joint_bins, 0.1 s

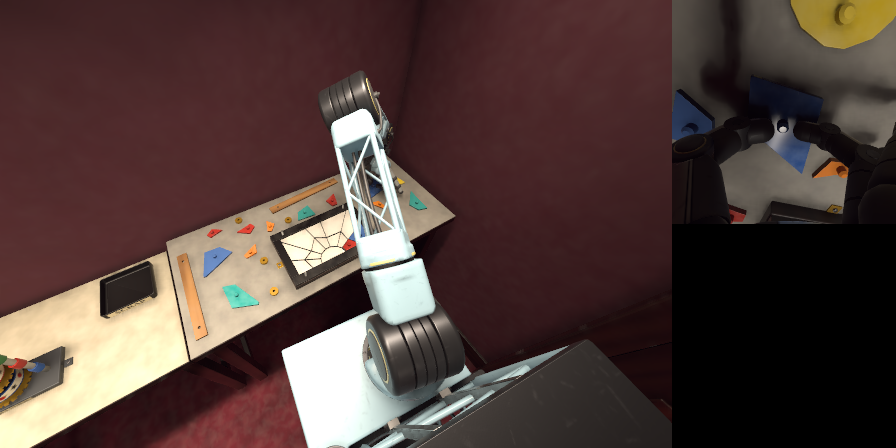R joints 7 60 -31 81 34 49 107, 755 -352 867, -3 -2 -100, -90 -42 3, 19, tips 0 -22 158, 30 125 157, 0 20 160, -30 122 159. Torso joints 561. Base. Head -24 52. Camera 9 173 1705, 57 -25 -79, -40 -92 0

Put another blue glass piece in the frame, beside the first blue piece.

128 129 128 128 128 128 128 32 128 128 128 128 128 128 128 128 128 128 128 128 128 128 128 128 128 128
